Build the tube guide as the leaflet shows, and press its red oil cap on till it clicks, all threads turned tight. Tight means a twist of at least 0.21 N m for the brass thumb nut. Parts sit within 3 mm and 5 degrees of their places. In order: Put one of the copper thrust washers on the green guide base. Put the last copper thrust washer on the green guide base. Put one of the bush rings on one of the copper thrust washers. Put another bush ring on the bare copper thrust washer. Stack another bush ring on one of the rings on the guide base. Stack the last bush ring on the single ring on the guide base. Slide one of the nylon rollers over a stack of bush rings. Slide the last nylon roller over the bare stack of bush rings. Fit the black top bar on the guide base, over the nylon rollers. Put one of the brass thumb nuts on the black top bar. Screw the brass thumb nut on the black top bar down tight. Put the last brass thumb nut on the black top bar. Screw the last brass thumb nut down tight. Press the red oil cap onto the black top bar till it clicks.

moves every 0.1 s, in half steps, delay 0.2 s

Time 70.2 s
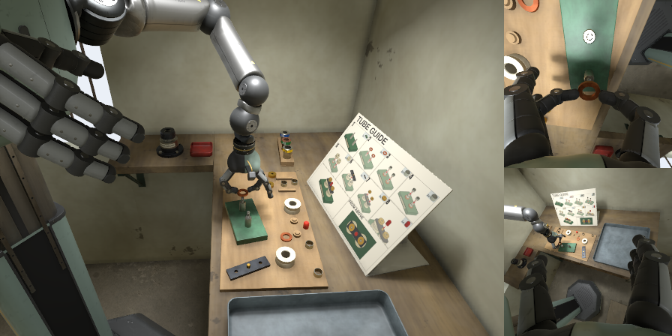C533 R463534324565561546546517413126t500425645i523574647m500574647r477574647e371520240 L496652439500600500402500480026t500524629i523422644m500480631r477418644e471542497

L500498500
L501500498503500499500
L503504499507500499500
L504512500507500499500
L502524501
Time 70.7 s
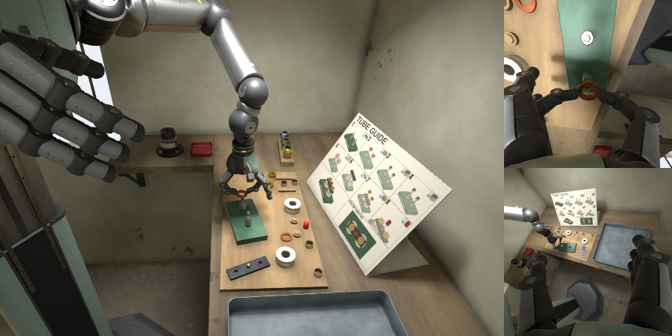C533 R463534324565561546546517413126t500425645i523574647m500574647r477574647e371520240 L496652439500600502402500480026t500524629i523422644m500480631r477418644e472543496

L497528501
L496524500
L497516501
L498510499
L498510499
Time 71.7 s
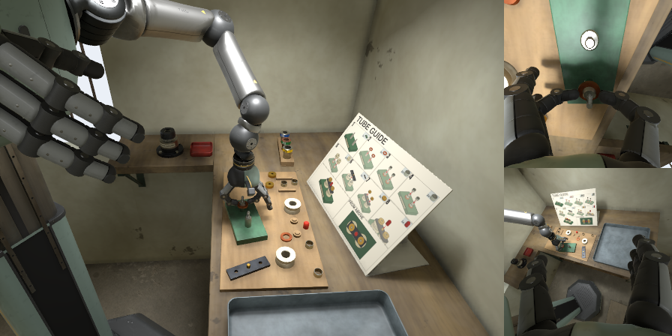C533 R463534324565561546546517413126t500425645i523574647m500574647r477574647e371520240 L496664439500600504402501480026t500524629i523422644m500480631r477418644e474550493

L498512499
L497504501
L497500501
hold
hold
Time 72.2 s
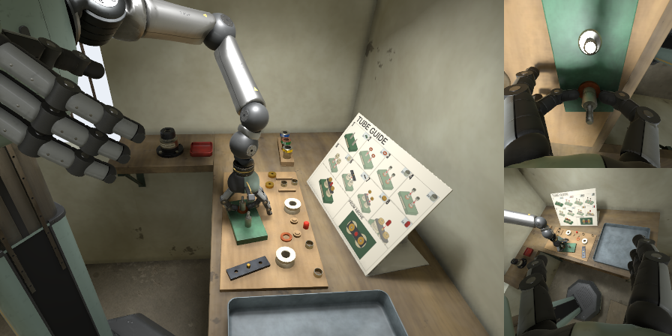C533 R463534324565561546546517413126t500425645i523574647m500574647r477574647e371520240 L496667439500600504402501480026t500524629i523422644m500480631r477418644e475550492

L497498501t500497499m500505498
Lt500500499m500501500
L498496499t500501500m500499500
hold
L498494499t500502500m500498500
L498490499t500504500i500491496m500495500r500492495
L498474499500502500500t500506500i500487493m500492500r500486491
L501454498500506500500i500483490m500492500r500485490
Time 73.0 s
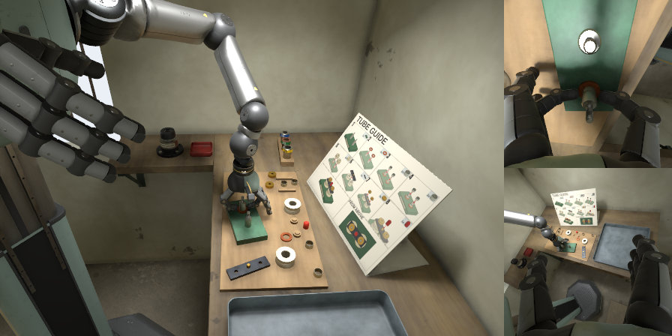C533 R463534324565561546546517413126t500425645i523574647m500574647r477574647e371520240 L496667439500600504402501480029t500525629i523422644m500479631r477418644e475550492

L514432489500522500500i500485490r500487490
L530424478500542500500i500488491
L552442462498554499500i500492494r500494495
L567470449497562501500
L571490445499564502500
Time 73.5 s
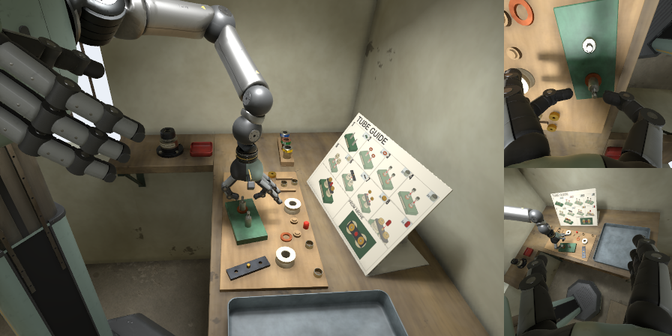C533 R463534324565561546546517413126t500425645i523574647m500574647r477574647e371520240 L501652436501600503400501503042t500531629i523401632m500471631r477401632e476546492

L573498445500564500500
L570506448498562499500
L566516451497562501500
L551542462499560502500
L536566470500554500500e524530443
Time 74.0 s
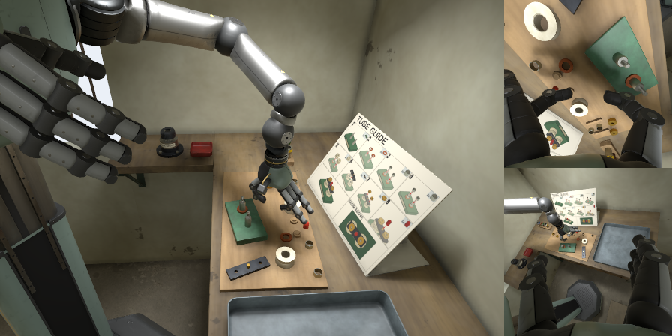C533 R464534324565561546546517413126t500425645i523574647m500574647r477574647e371520240 L521651421501600501419500558043t500531629i523398629m500470631r477398629e487553477

L516566485499538497500
L503550497499524497500
L497528503
hold
L497498501500500500500
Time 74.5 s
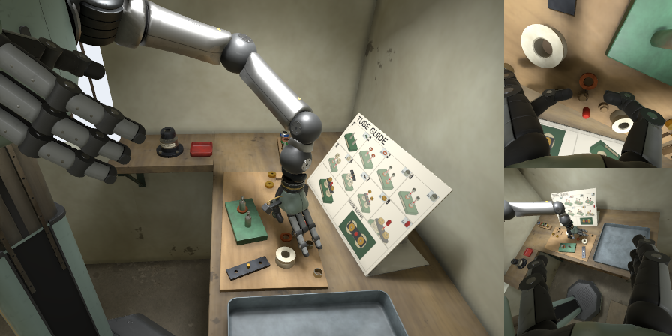C533 R463534324565561546546517413126t500425645i523574647m500574647r477574647e371520240 L528666416500600501445499584043t500531629i523398630m500470631r477398630e490560468

hold
hold
L500518500498496499500
L502534501498492499500
L499534502500492500500
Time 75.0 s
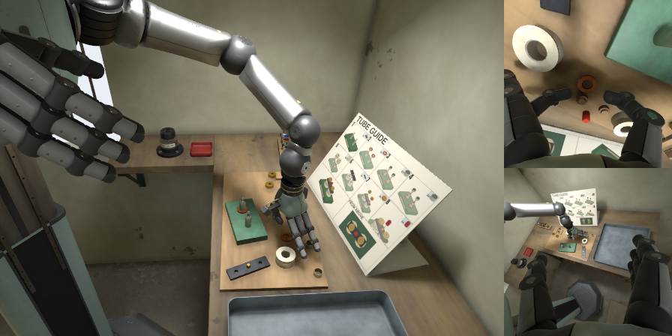C533 R463534324565561546546517413126t500425645i523574647m500574647r477574647e371520240 L528667416500600500445500584043t500531629i523398630m500470631r477398630e489560468

L498524499501494498500
L498512499
L498502499
hold
hold
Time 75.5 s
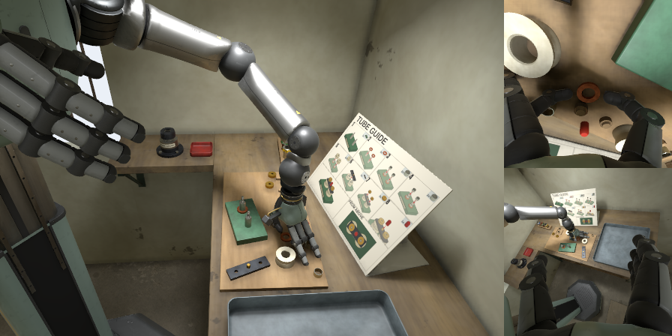C533 R463534324565561546546517413126t500425645i523574647m500574647r477574647e371520240 L529674416500600500441500581043t500531629i523398630m500471630r477398630e489563466

Lt500497500m500501500
Lt500494500m500505500
hold
hold
Lt500497500m500504500
Lm500504501
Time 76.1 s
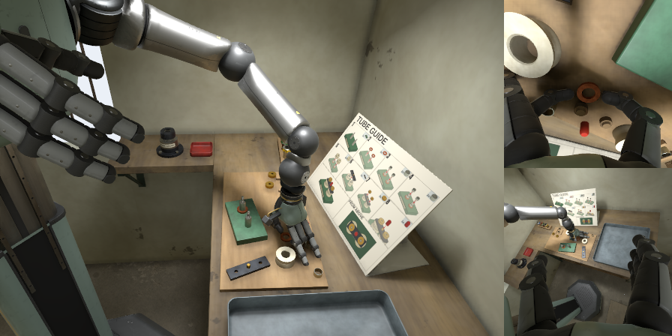C533 R463534324565561546546517413126t500425645i523574647m500574647r477574647e371520240 L529674416500600500441500581035t500527629i523398630m500474630r477398630e489563466

Lt500498501m500504501
Lt500497501m500504501
Lt500501500m500501500
Lt500499499i500501501m500503498r500501501
L497500501t500498499i500503503m500505498r500503503
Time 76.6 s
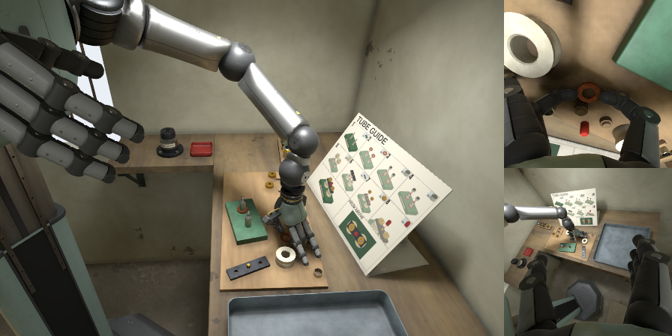C533 R463534324565561546546517413126t500425645i523574647m500574647r477574647e371520240 L529674416500600500441500581029t500525629i523398630m500478631r477398630e489563466

L497492501t500497499i500505504r500505504
L497478501i500505504m500505499r500505504
L497454501500492500500t500496499i500504503r500504503
L496432500500482500500i500506504m500505498r500506504
L484416501499466502500t500495498i500507505m500506498r500507505
L470410508499448502500t500494498i500507505m500508497r500507505
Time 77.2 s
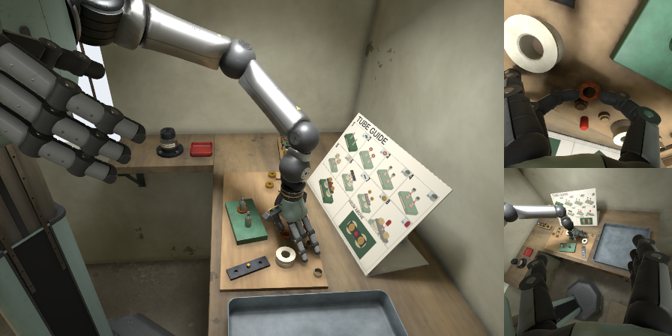C533 R463534324565561546546517413126t500425645i523574647m500574647r477574647e371520240 L529667416500600500438500578027t500525629i523404634m500480630r477404634e489560469

L445430514500438500500i500507504r500507504e484466545
L421460519500436500500i500507504r500507504
L409484522499438502500i500507504m500509496r500507504
L406498523499442502500i500507504r500507504
L424508518499458502500t500494497i500507503r500507503
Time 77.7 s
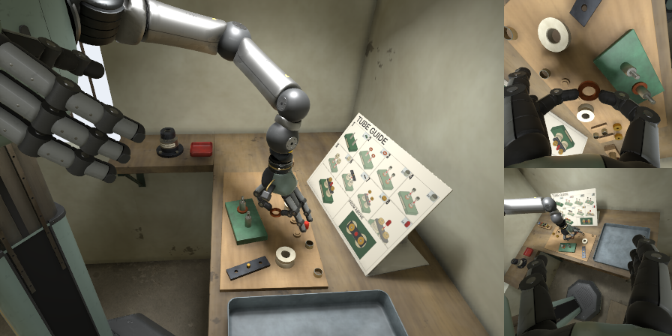C533 R463534324565561546546517413126t500425645i523574647m500574647r477574647e371520240 L515650419501600500408501538027t500524629i523414641m500480631r477414641e483552482

L449514512499476502500
L473510505
hold
hold
hold
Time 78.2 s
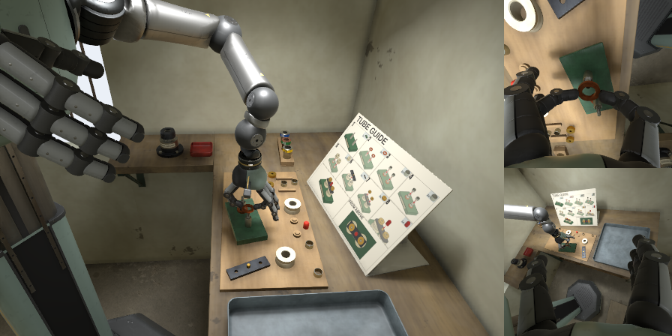C533 R463534324565561546546517413126t500425645i523574647m500574647r477574647e371520240 L501652423500600500401500512027t500524629i523422645m500480631r477422645e479551487

L497498501500498500500
hold
L498500499500500500500
L499506497
L499516497
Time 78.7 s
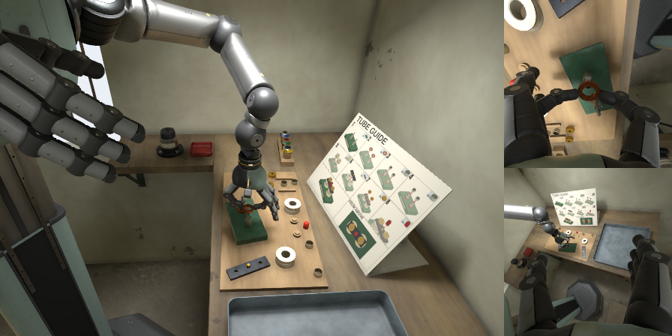C533 R463534324565561546546517413126t500425645i523574647m500574647r477574647e371520240 L501652423500600500401500511027t500524629i523422644m500480631r477422644e479551487

L500528500
L497530501
L497522501
L497516501
L497514501
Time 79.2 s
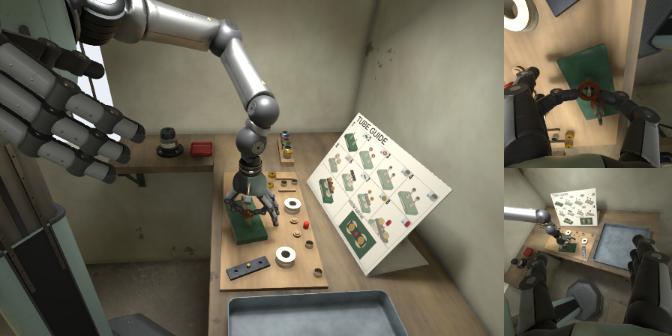C533 R463534324565561546546517413126t500425645i523574647m500574647r477574647e371520240 L501658423500600500401500512027t500524629i523422644m500480631r477422644e480554485

L498518499
L497526501
L497528501
L497526501
L497518501
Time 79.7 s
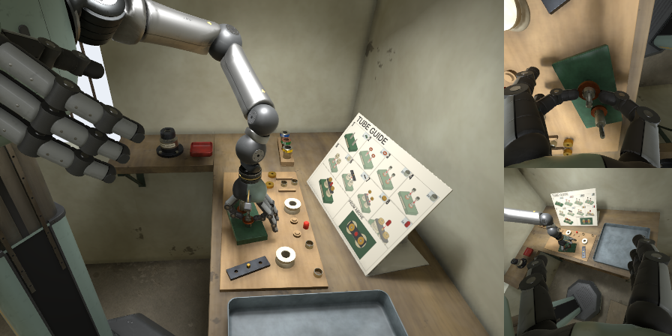C533 R463534324565561546546517413126t500425645i523574647m500574647r477574647e371520240 L501664423500600500401500511027t500524629i523422644m500480631r477422644e480557484

hold
hold
hold
hold
hold
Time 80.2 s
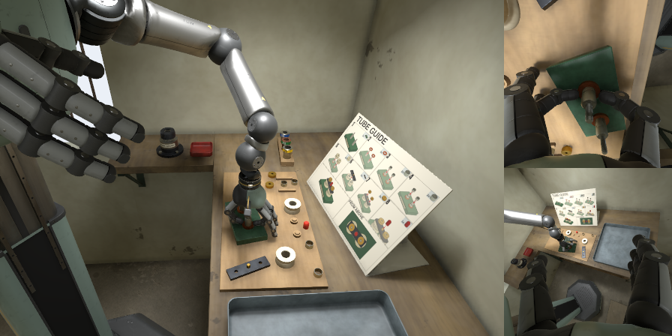C533 R463534324565561546546517413126t500425645i523574647m500574647r477574647e371520240 L501668423500600500401500512027t500524629i523422644m500480631r477422644e479558483

L497500501
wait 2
Lt500497499m500505499
L497498501t500501500m500501500
L497496501m500499500
hold
L497496501t500502500m500498500
L497492501t500503500i500493497m500496500r500493497
L500474500t500506500i500487493m500493500r500487493
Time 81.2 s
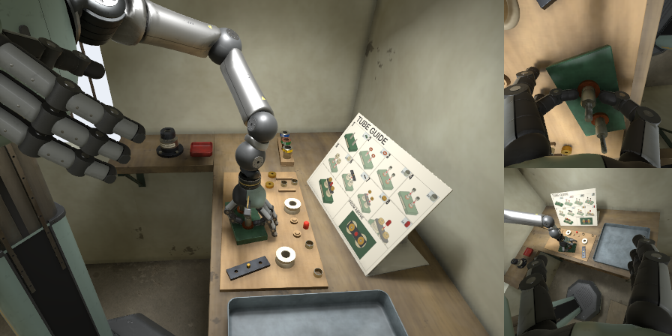C533 R463534324565561546546517413126t500425645i523574647m500574647r477574647e371520240 L501667423500600500401500512028t500525629i523422644m500479631r477422644e479558483

L503452499496498500500i500482490m500493500r500482490
L515430496483486499500i500484490r500484490
L529420494470474499500i500488491r500488492
L550424488461468500500i500493494r500494494
L565436483457466498500r500496496
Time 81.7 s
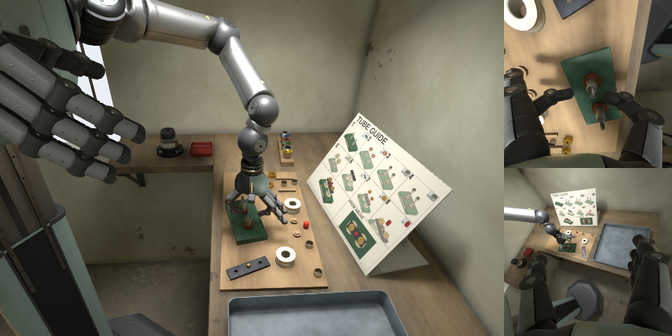C533 R463534324565561546546517413126t500425645i523574647m500574647r477574647e371520240 L504654422501599488400501502041t500530629i523401633m500471631r477402633e476549491

L566450482465472495500r500496496
L556464484476482495500i500496496r500496496
L532480488488490497500
L509492495496496498500
L498496499i500496496
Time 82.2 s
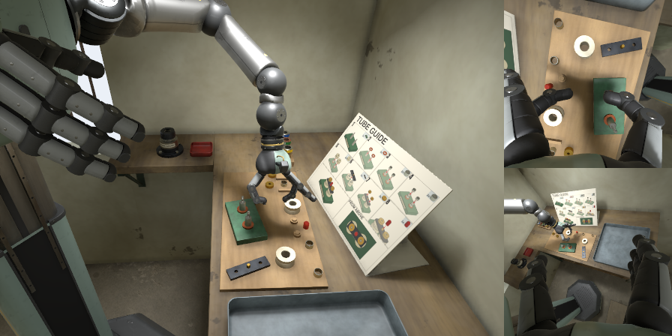C533 R463534324565561546546517413126t500425645i523574647m500574647r477574647e371520240 L520642417509592463402502480042t500531629i523400631m500471631r477401633e472541497

Li500496496
Lr500496496
hold
Lt500501502m500498502
Lt500510510m500489510
Lt500522516m500472516r500496496
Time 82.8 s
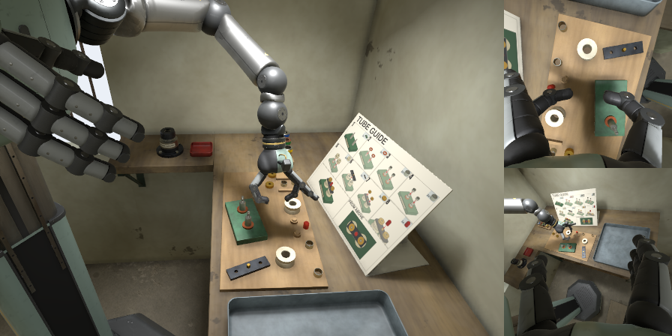C533 R463534324565561546546517413126t500425645i523574647m500574647r477574647e371520240 L520642417510592463402502479042t500531629i523400632m500471631r477402633e471541497

Lt500535515i500497498m500466514r500498498
Lt500534509m500470507
Li500497497m500479500
Lt500514498i500499499r500497498
Lt500506498m500495499
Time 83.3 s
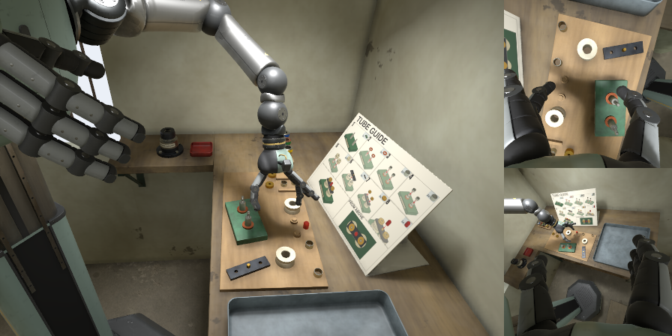C533 R463534324565561546546517413126t500425645i523574647m500574647r477574647e371520240 L520642417510592463402502479115t500566647i523398630m500433648r477403634e471541497

Lr500496497
L505498498498500499500t500498499m500504500r500495496
L519500493496496498500t500494499m500508500
L527504488492492498500t500491500m500511500
L532512488486488496500t500490500m500511500
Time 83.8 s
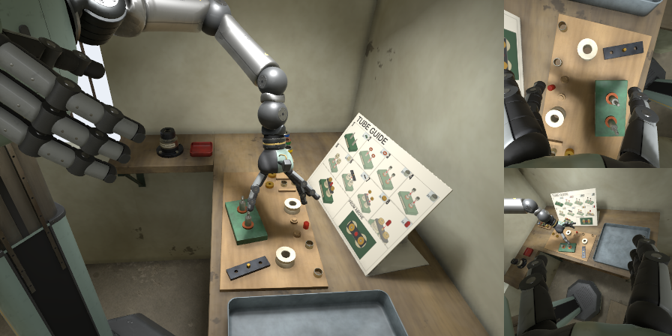C533 R463534324565561546546517413126t500425645i523574647m500574647r477574647e371520240 L521642417510592462402502479126t500573645i523398629m500428647r477399631e472542496

L531520490481486494500t500490500m500511500
L528522491479484493500t500492500m500511500
L528522491478482490500t500493500m500512500
L529522489478480490500t500494500m500512500
L528524491478480490500t500494500m500512500e500518496
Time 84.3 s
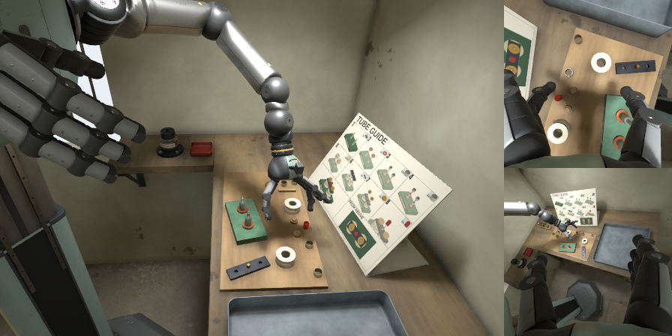C533 R463534324565561546546517413126t500425645i523574647m500574647r477574647e371520240 L530646414519585450406502467097t500560645i523398629m500445647r477397629e471545496

L526526490479480488500t500493499m500512500e504522491
L526524490480480486500t500492499m500512500
L524528491482482487500t500491500m500512500
L521530492484486491500t500491500m500512500
L514532493488488492500t500490500m500512500
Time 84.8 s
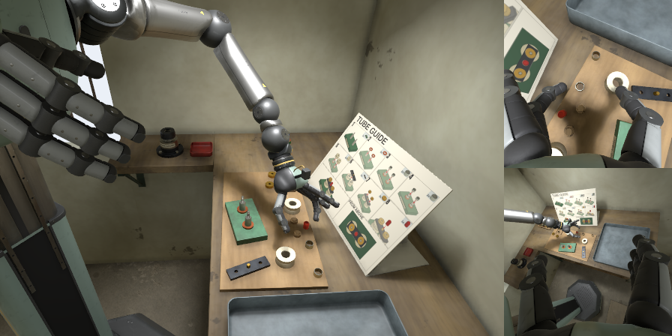C533 R463534324565561546546517413126t500425645i523574647m500574647r477574647e371520240 L539653411537571440414503450071t500551645i523398629m500462647r477397629e472552494

L509524495492492494500t500491500m500505500
Lt500491500m500505500
L500500500t500490500m500503500
L496498498501500498500t500489500
Lt500488500
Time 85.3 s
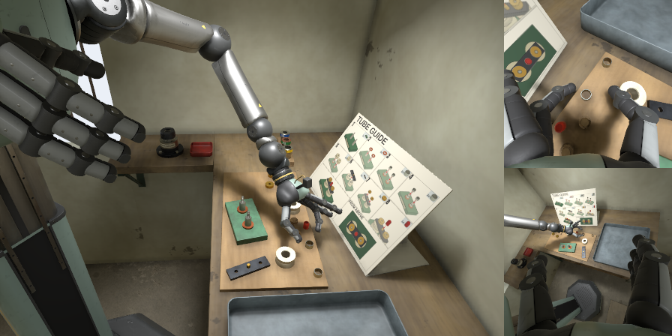C533 R463534324565561546546517413126t500425645i523574647m500574647r477574647e371520240 L542659410545564438418503444047t500539645i523398629m500474647r477397629e471558491

Lt500496499m500507498r500501500
Lt500487496i500504503m500522492r500503503
Lt500498500i500500499m500499500r500500499
L498496499t500499500i500499499m500497501r500499499
Lt500500502m500488504
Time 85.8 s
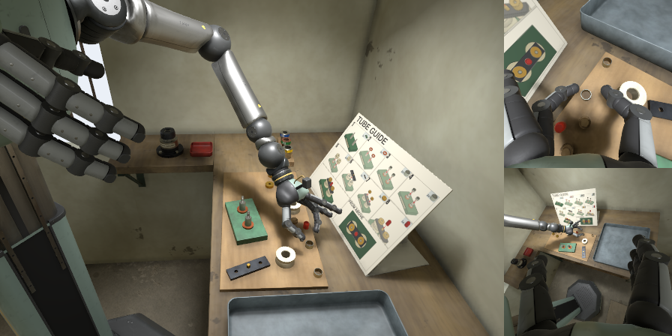C533 R463534324565561546546517413126t500425645i523574647m500574647r477574647e371520240 L542659409545564438418504444021t500526644i523399631m500487643r477399630e471558491

Lr500496497
Lr500496496
hold
L498500499r500499499
L500514500
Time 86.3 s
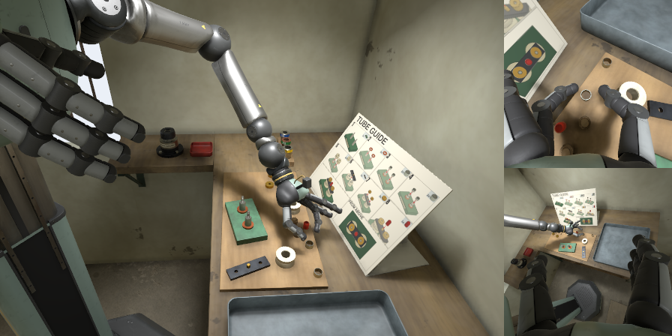C533 R463534324565561546546517413126t500425645i523574647m500574647r477574647e371520240 L542659409545564438418504444030t500525645i523397629m500477646r477398630e471558491

L501530503
L501538503
L499536502
L497528501
L498520499
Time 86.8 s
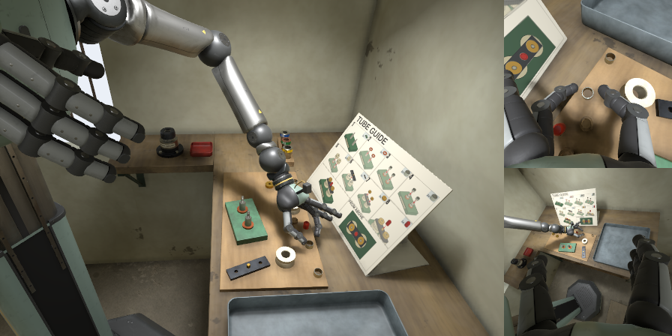C533 R463534324565561546546517413126t500425645i523574647m500574647r477574647e371520240 L543666410545564438417503444030t500525645i523397629m500477647r477397629e472564488

L498508499
hold
hold
Lt500498500m500502500
Lt500494500m500505500
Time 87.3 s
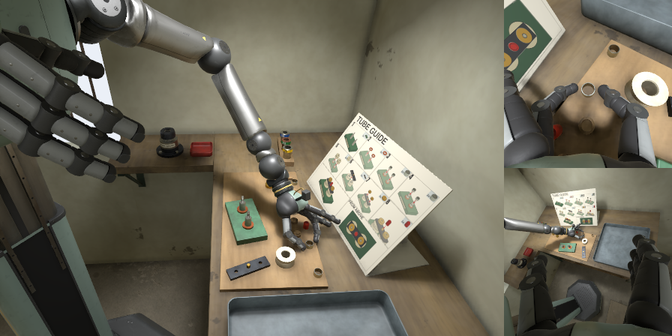C533 R463534324565561546546517413126t500425645i523574647m500574647r477574647e371520240 L543670410545564438418503444030t500525645i523397629m500477647r477397629e472566487

hold
Lt500494500m500505500
Lt500494500m500505500
Lt500494500m500505500
Lt500497499i500501501m500503499
Lt500495497i500504503m500509496r500504503
Lt500493497i500506505m500512495r500506505
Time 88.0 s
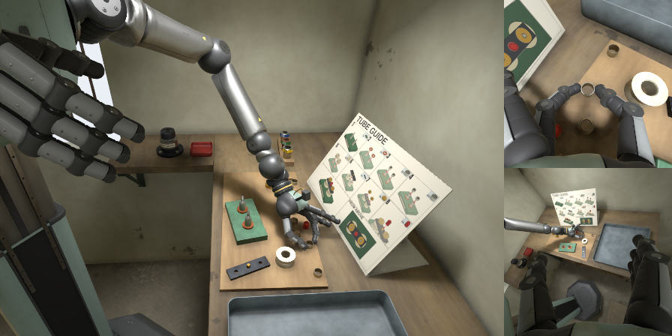C533 R463534324565561546546517413126t500425645i523574647m500574647r477574647e371520240 L543670410545564438418503444019t500518646i523397629m500482647r477397629e472566487

Lt500496498i500506505m500507497r500506505
Li500506505m500505499r500506505
L497488501i500506505r500506505
L497474501i500507505r500507505
L498448499m500506498r500504503
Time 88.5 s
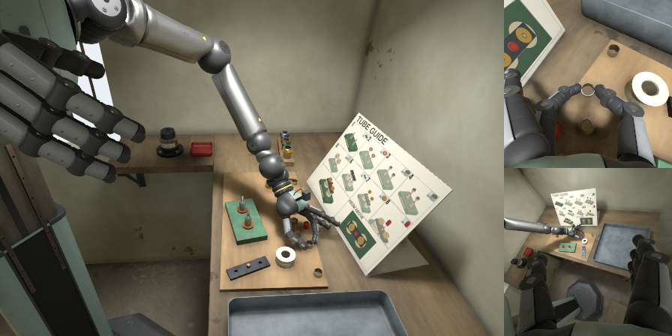C533 R463534324565561546546517413126t500425645i523574647m500574647r477574647e371520240 L543670410545564438418504444018t500518645i523404635m500483647r477404635e472565487

L496426500
L480412506500502500500
L461410513t500497499i500502501
L431436521500504500500m500507498
L408466528t500495498i500503502m500508497r500501501
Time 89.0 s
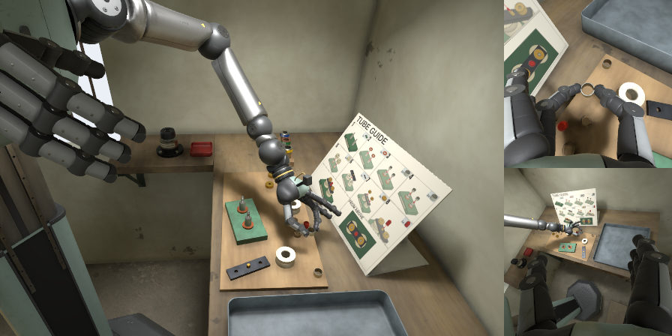C533 R463534324565561546546517413126t500425645i523574647m500574647r477574647e371520240 L540652411545564438417504444018t500518645i523410639m500482647r477409638e469550496

L396488534499504502500i500504502m500509496r500502501
L394496535499504502500t500494498i500506503m500510496r500503502
L397500532498504499500t500493498i500506503m500511496r500502501
L400504531t500492497i500506503m500512496r500504502
L420510525500502500500
